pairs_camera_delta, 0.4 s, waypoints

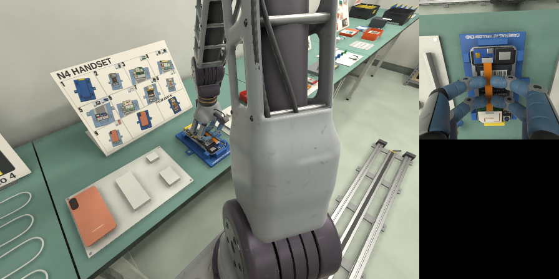R -6 -12 692, 0 71 70, -75 47 -47, 5, tips 18 -11 130, 18 10 130, -18 10 130, -18 -11 130. Camera 519, 0 -71 -70

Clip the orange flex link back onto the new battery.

position x=+0 y=+5 z=+4 rotation rx=+0.1 ry=+0.1 rz=+0.0 grip=-5 thumb thumb_x=+0 thumb_y=+1 thumb_z=-1 index index_x=+0 index_y=-2 index_z=-2 middle middle_x=+0 middle_y=-3 middle_z=-1 ring ring_x=+0 ring_y=+3 ring_z=-2
